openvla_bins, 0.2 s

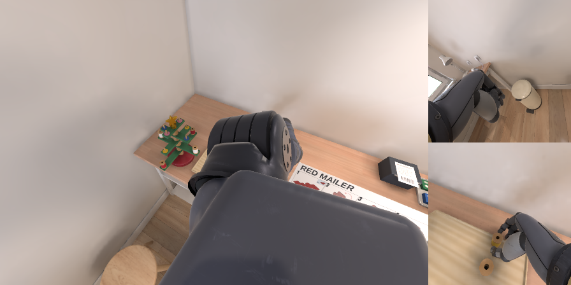R 294 -87 1017, -38 41 83, 44 -71 55, 22, tips 15 21 124, 15 72 125, 7 44 74, -10 40 66, -22 39 60. L -405 701 299, -25 62 74, 96 8 27, 0, tips 21 -44 80, 18 -48 125, 6 -43 74, -10 -40 66, -22 -39 60. Base. Head -71 52. Camera 786, 0 -61 -79

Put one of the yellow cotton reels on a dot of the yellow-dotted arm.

128 128 128 128 128 128 47 128 132 128 128 125 128 128 128 128 128 128 128 128 128 128 128 128 128 128 128 128 0 128 128 128 128 128 128 128 128 128 128 128 128 128 128 128 128 128 128 128 128
